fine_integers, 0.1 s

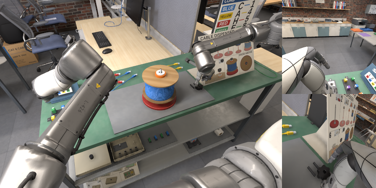R 595 -128 920, 13 5 -99, 35 -94 0, 34, tips 13 16 134, 16 85 135, 7 47 81, -11 43 72. L 529 584 1164, 58 7 -81, 12 -99 0, 34, tips 13 -16 134, 17 -86 136, 7 -47 80, -11 -44 71. Base. Camera 31 444 1526, 68 -24 -69, -36 -93 -3
59492,-12826,91967,-30587,-5530,-2156,3418,1287,1569,13391,1634,8537,13542,671,4678,8070,-1063,4343,7156,52882,58439,116394,-29524,-1868,-9488,3433,1287,-1577,13399,1652,-8578,13565,699,-4683,7982,-1113,-4372,7102,0,0,0

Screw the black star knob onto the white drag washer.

59568,-13379,91232,-30643,-5127,-2216,3423,1264,1627,13389,1637,8554,13542,672,4681,8094,-1033,4345,7172,52879,58444,116406,-29519,-1874,-9484,3486,1295,-1588,13398,1653,-8589,13567,700,-4684,7990,-1114,-4353,7071,0,-1,-1
